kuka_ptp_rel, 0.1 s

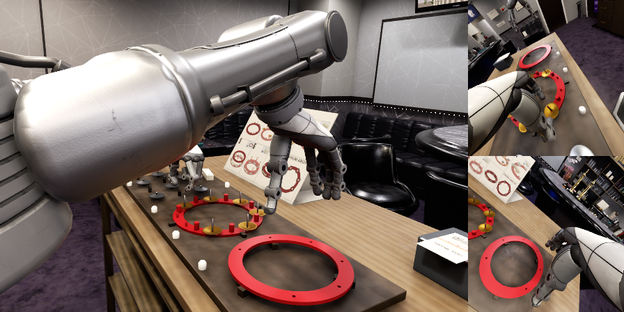R joints 59 89 -40 99 -91 69 -162, 602 -385 191, 0 0 -100, 98 17 0, 104, tips 9 -10 133, 25 112 135, 6 113 135, -11 113 131. L joints 87 59 -81 120 101 -43 4, 553 40 74, -13 -4 -99, -28 96 0, 27, tips 15 -21 122, 17 -81 123, 7 -47 80, -11 -43 71. Torso joints 586. Camera 283 -794 376, 44 87 -24, 89 -45 3

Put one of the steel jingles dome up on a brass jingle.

L: PTP_REL {A1 0.11, A2 1.56, A3 -0.94, A4 2.31, A5 -4.61, A6 0.69, A7 6.70}
